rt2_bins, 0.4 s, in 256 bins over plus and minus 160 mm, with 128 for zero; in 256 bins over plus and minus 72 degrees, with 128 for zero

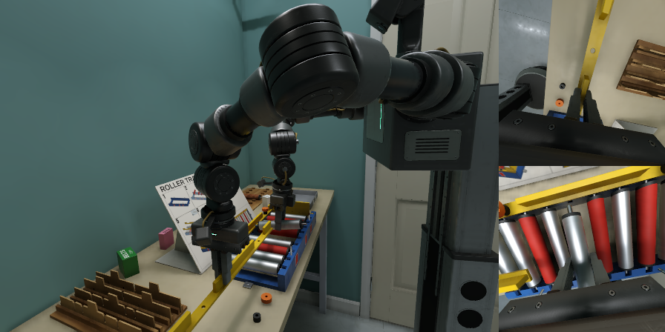R 433 43 90, 8 -2 -100, -18 -98 0, 31. L 508 413 130, 0 0 -100, 98 -18 0, 7. Base. Camera 327 861 452, 24 -95 -18, -97 -23 -5

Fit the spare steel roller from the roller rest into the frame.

0 128 128 116 128 128 128 218 128 128 128 128 128 128 255 128 128 128
